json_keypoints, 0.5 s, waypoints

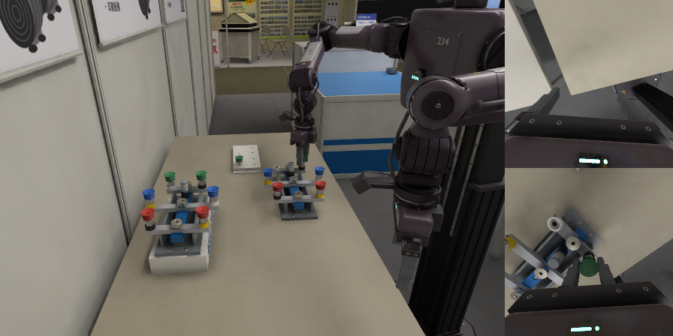R 370 -262 93, 0 0 -100, -74 -67 0, 32. L 435 383 191, 0 0 -100, -52 -86 0, 110. Base. Camera 798 792 609, -20 -88 -44, -97 23 -2
{"right": {"points": [370.1, -261.8, 213.4, 389.6, -244.5, 93.4, 351.0, -279.2, 93.4]}, "left": {"points": [434.7, 382.9, 310.9, 401.1, 327.2, 190.9, 468.5, 438.4, 190.9]}, "base": [0.0, 0.0, 0.000]}

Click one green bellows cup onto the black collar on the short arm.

{"right": {"points": [370.3, -262.7, 205.3, 377.4, -255.4, 85.3, 362.4, -268.7, 85.3]}, "left": {"points": [435.7, 382.1, 310.6, 402.1, 326.5, 190.6, 469.4, 437.7, 190.6]}, "base": [0.1, -0.3, 0.000]}
